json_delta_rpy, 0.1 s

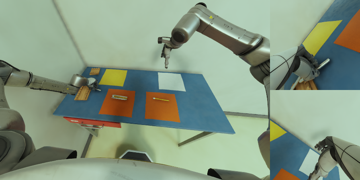R 670 -125 465, 0 0 -100, 100 0 0, 104, tips 9 -10 133, 25 112 135, 6 113 135, -11 113 131. L 644 443 151, 2 17 -98, -97 23 2, 6, tips 17 -40 134, 25 -62 135, 7 -62 136, -11 -62 131. Base. Head 6 50. Camera 134 10 792, 63 7 -77, 11 -99 0

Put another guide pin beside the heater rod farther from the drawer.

{"left": {"position": {"x": 0.2, "y": 0.9, "z": 3.1}, "grip": 0.00}}
